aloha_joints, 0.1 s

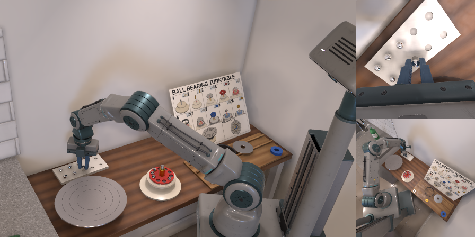R joints 15 60 -25 73 27 52 45, 613 -311 41, 1 -1 -100, -100 2 -1, 15. Torso joints 536. Base. Camera 326 865 1060, -4 -84 -54, -99 -2 10
[0.267, 1.043, -0.438, 1.274, 0.478, 0.914, 0.789, 0.14, 0.536, 0.000, 0.000, 0.000]

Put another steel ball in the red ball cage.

[0.253, 0.933, -0.457, 1.373, 0.456, 0.929, 0.770, 0.12, 0.536, 0.000, 0.000, 0.000]
